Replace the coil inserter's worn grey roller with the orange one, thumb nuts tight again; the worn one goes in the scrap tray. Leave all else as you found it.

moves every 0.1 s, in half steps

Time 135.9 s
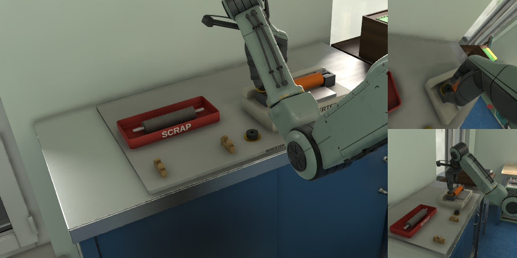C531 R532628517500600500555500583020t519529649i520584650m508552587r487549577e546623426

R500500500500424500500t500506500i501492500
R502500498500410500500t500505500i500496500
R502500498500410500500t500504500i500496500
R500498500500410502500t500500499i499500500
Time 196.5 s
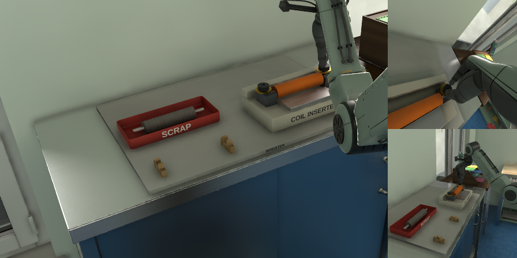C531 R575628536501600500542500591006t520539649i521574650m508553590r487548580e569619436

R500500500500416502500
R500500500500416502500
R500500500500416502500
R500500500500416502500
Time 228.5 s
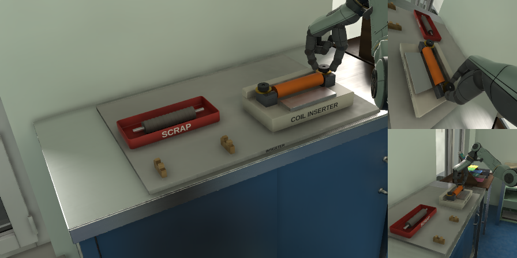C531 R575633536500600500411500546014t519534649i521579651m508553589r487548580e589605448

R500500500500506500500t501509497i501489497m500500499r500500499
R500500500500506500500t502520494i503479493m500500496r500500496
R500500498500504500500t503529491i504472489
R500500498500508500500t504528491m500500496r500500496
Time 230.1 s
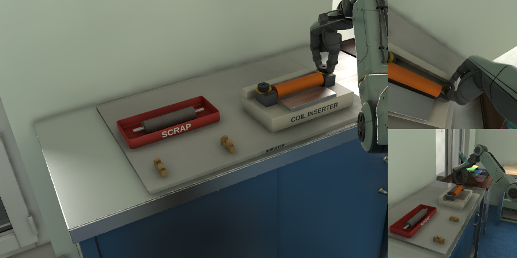C531 R575633536500600500472500596010t513536648i523576650m508554576r487551567e580620435

hold
R500498498500502500500t516527491
hold
hold
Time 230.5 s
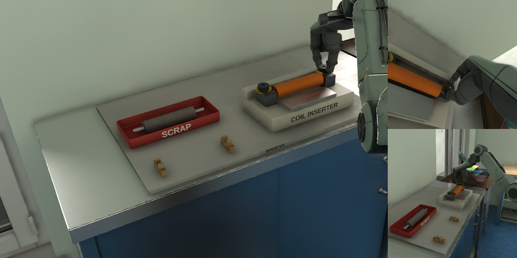C531 R575633536500600500472500596010t515536648i523576650m508554576r486552568e580620435

R500500498500514500500t516528490i502475490
R500500500500528500500
R498498498500532500500
R498498498500532498500
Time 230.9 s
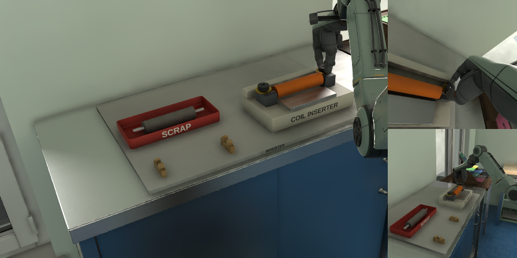C531 R575633536500600500488499599010t517536648i523576650m508554576r486552568e578621434

R500500500500522498500
R500498500500510500500
hold
Rt515528490i502475491
hold
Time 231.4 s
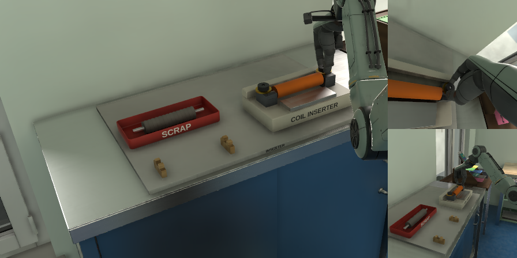C531 R575633536500600500497500600010t517536648i522576650m508554576r486552568e577622433

hold
hold
Rt516528490i504476491
hold
R500498498
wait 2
R500498498500516500500
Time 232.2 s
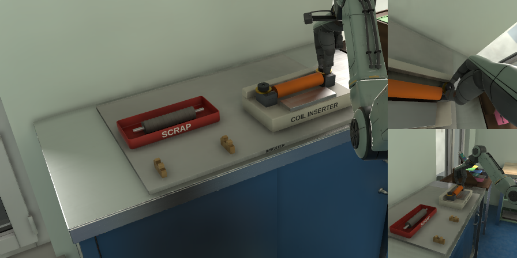C531 R575633536500600501497499600011t519536648i521576650m508554576r486552568e577622433

R500498498500526500500
R500498498500520500500
hold
R500498500498506498500
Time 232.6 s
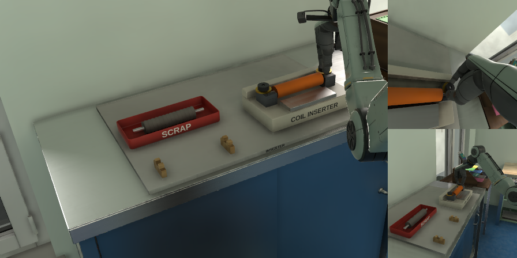C531 R575633536500600501508499600011t518536648i521576650m508554576r486552568e575622433

hold
R500498498500504500500
hold
Rt512522493i502481494
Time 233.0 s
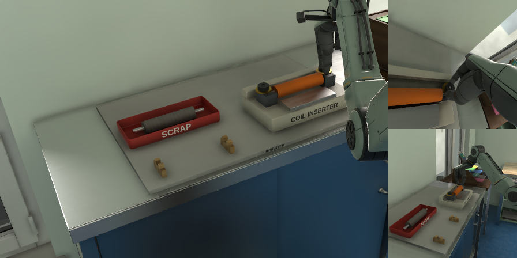C531 R575633536500600500509500600011t518536648i521576650m508554576r486552568e575622433

Rt504507498i500493498
R500496498t500499500i500501500
hold
R502496498t501499500
R502494500t501499500i500500499
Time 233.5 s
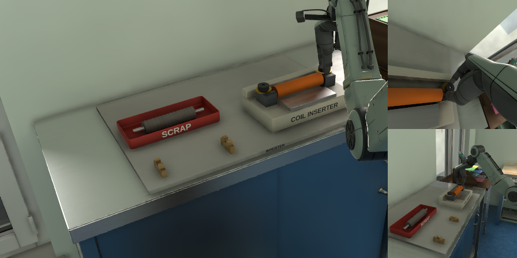C531 R575632536500600500510500599014t517534648i521579650m508554576r486552568e575622433

R500490500t501497500i500502500
R500476498t501493500i499506500m500499504r500499503
R499458496t501491500i498510500m500498508r500499506
R500440484t501490500i498511500m500498509r500499506
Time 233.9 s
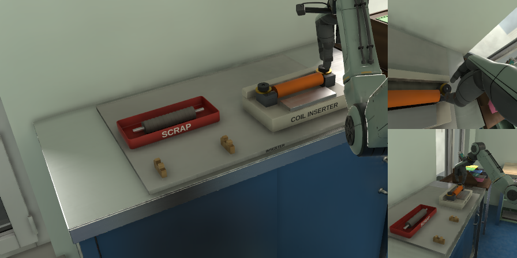C531 R575627536500600500511500599022t518528648i521584650m508553579r487551570e575620435

R501430470t501490500i499511500m500499508r500499507
R501438456t501489500i500511500m499500506r500499506
R500454449t500489500i500511500r500498505
R500472462t500488500i500511500m500501503
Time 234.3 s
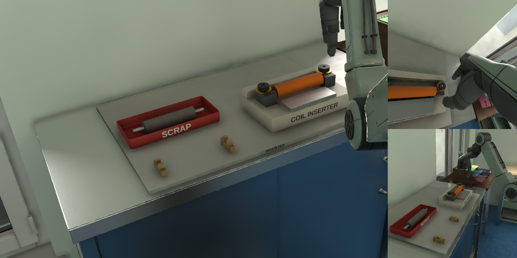C531 R575614527500600501511499599041t519515648i520598650m508552588r487549578e575619437

R501486478t500488500i500511500
R502494490t500488500i500511500
R501498494t500489500i500511500
Rt500489500i500510500
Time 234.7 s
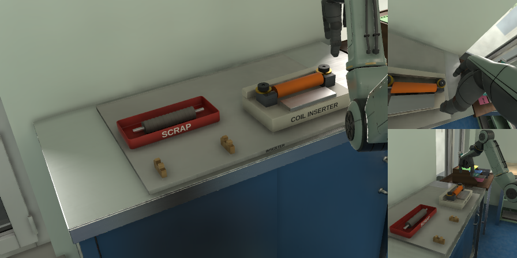C531 R576611524500600500511500599064t519500649i519613650m508553590r487548579e575619437

Rt500490500i500509499
Rt500490499i500508498
hold
hold
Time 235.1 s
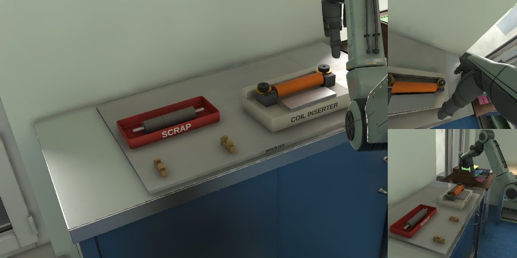C531 R576611524500600500511500599082t519488648i519624649m508553590r487548579e575619437

hold
R498500500
hold
hold
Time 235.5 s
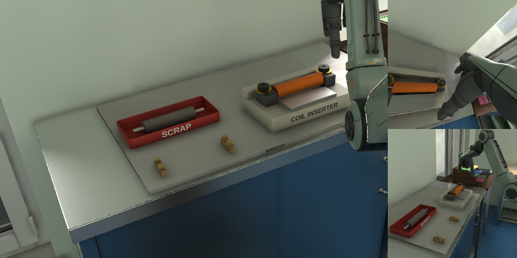C531 R575611524500600500511500599083t519487647i519625648m508553590r487548579e575619437

hold
hold
R500500500
hold
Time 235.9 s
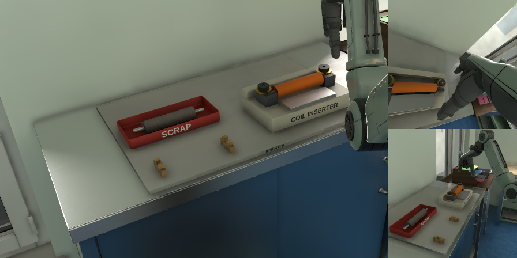C531 R575612524500600500511500599083t519487647i519625648m508553590r487548579e575619437

hold
hold
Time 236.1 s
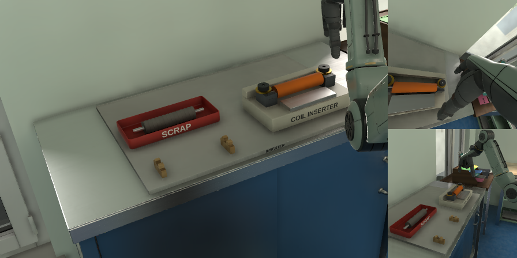C531 R575612524500600500511500599083t519487647i519625648m508553590r487548579e575619437

hold
hold
hold
hold
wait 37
done
